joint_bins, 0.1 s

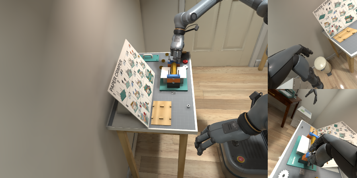R joints 84 81 -85 109 126 -44 -41, 564 -174 918, 3 6 -100, 32 95 7, 16, tips 17 31 124, 25 64 124, 6 62 125, -13 42 57. L joints -25 87 38 105 -92 67 -172, 479 427 998, 0 0 -100, -100 -1 0, 96, tips 17 13 122, 29 -106 123, 6 -107 125, -18 -107 121. Torso joints 569. Base. Camera 641 777 1609, 17 -70 -69, -99 -10 -14

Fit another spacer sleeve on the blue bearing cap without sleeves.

128 128 128 128 128 128 128 63 128 128 128 128 128 128 128 128 128 128 128 128 128 128 128 128 128 128 128 255 128 128 128 128 128 128 128 128 128 128 128 128 128 128 128 128
